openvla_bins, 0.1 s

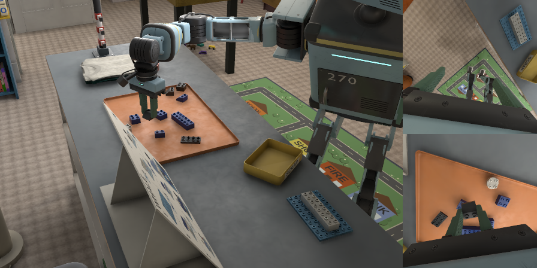R -167 -71 1368, 0 84 54, -79 -33 52, 30. L 541 -22 1030, 0 84 55, -89 -25 39, 110. Base. Camera 780, 0 -84 -55

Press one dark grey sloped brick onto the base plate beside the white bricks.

143 134 115 128 131 131 2 128 128 128 128 128 128 255 128 128 128
